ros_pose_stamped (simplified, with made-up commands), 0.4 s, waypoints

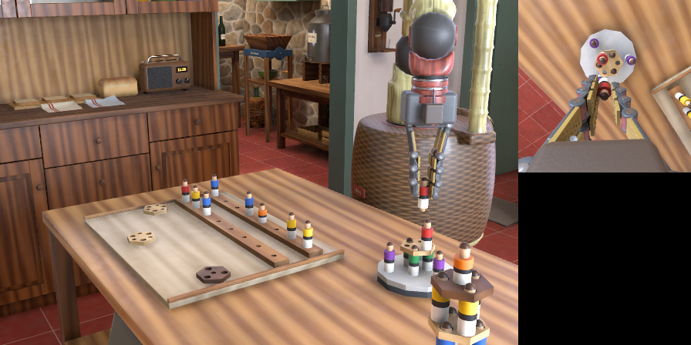R 341 524 186, 0 0 -100, 94 -34 0, 18. Base. Camera 982 1478 537, -30 -91 -28, -95 32 -2
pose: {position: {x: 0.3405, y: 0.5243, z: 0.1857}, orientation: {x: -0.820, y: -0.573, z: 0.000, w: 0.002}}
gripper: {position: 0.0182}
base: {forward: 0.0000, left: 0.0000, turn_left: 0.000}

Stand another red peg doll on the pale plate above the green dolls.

pose: {position: {x: 0.3405, y: 0.5229, z: 0.1292}, orientation: {x: -0.820, y: -0.573, z: -0.005, w: -0.001}}
gripper: {position: 0.0001}
base: {forward: 0.0002, left: 0.0001, turn_left: 0.000}
